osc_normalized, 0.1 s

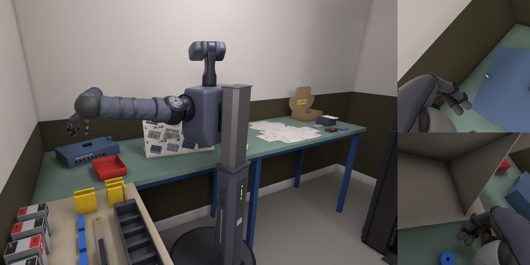R 500 -88 64, 0 0 -100, -30 95 0, 37, tips 15 21 124, 24 73 125, 7 73 125, -10 40 66, -21 39 59. L 518 458 177, -2 -5 -100, -57 -82 5, 30, tips 15 -24 124, 24 -70 125, 6 -70 125, -10 -40 66, -21 -39 59. Base. Camera -676 873 547, 64 -70 -31, -74 -68 1

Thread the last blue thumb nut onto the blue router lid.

[0.000, 0.000, 0.000, 0.000, 0.000, 0.000, 0.22, 0.000, 0.000, 0.000, 0.000, 0.000, 0.000, 0.000, 0.000, 0.000, 0.000, 0.000, 0.000, 0.000, 0.000, 0.000, 0.000, 0.000, 0.000, 0.000, 0.000, 0.000, 0.37, 0.000, 0.000, 0.000, 0.000, 0.000, 0.000, 0.000, 0.000, 0.000, 0.000, 0.000, 0.000, 0.000, 0.000, 0.000, 0.000, 0.000, 0.000]
